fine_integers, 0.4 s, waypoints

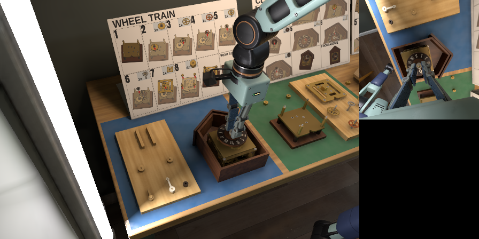R 482 -17 966, 0 0 -100, 77 -64 0, 17. Camera 381 502 1511, 31 -63 -72, -89 -46 2
48171,-1681,96621,28414,13325,-35,1690

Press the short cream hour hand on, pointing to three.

48200,-1653,96399,28416,13319,-37,0
